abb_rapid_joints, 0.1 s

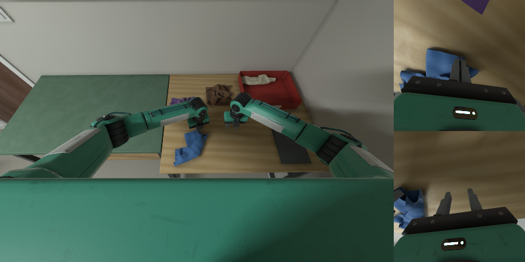R joints 43 34 -67 88 52 -83 49, 565 -193 83, 0 0 -100, 0 -100 0, 40. L joints 51 9 -83 67 54 -75 79, 575 -8 40, 0 0 -100, 32 -95 0, 3. Torso joints 821. Base. Head 0 60. Camera 123 -1 815, 50 0 -87, 0 -100 0
T_ROB_R: MoveAbsJ [42.6,33.7,-66.8,88.1,51.8,-82.5,48.6], vmax, fine, tool0;
T_ROB_R: g_MoveTo 39.6;
T_ROB_L: MoveAbsJ [51.1,9.3,-83.1,67.4,53.9,-75.4,78.9], vmax, fine, tool0;
T_ROB_L: g_MoveTo 2.6;
Set_torso [821.0];
Set_base [0.0,0.0,0.0];
Set_head [0.0,59.9];

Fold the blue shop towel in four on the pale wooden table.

T_ROB_L: MoveAbsJ [52.0,11.7,-82.1,71.2,55.0,-76.7,77.6], vmax, fine, tool0;
T_ROB_L: g_MoveTo 3.9;
Set_base [-0.1,0.0,0.0];
Set_head [0.0,60.0];
